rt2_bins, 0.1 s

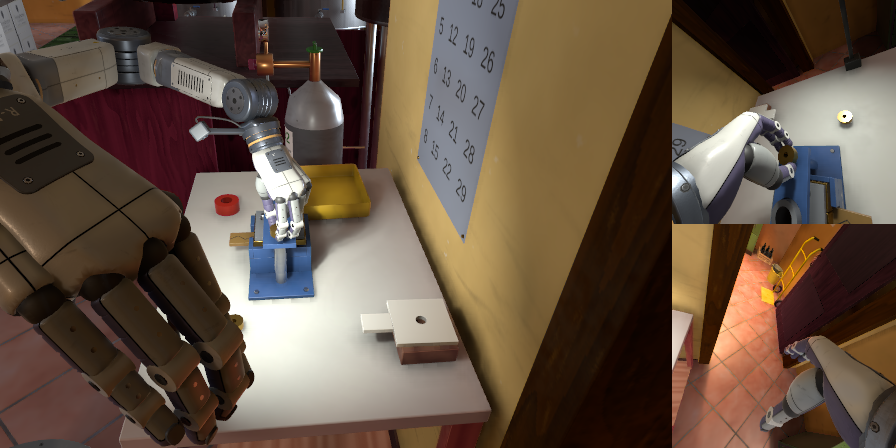R 624 -36 398, 0 0 -100, 100 0 0, 96, tips 15 -12 123, 21 106 124, 4 106 125, -13 107 122, -28 104 102. L 445 436 128, -1 0 -100, -85 52 1, 22, tips 14 -28 124, 24 -65 125, 5 -66 125, -10 -42 56, -22 -42 51. Base. Camera 785 -161 598, -30 77 -56, 92 38 3

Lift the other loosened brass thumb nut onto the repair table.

0 128 128 128 128 128 128 0 128 128 128 128 128 128 128 128 128 128 128 128 128 128 128 128 128 128 128 128 159 236 128 127 128 127 129 128 128 129 128 128 128 128 128 128 128 128 128 128
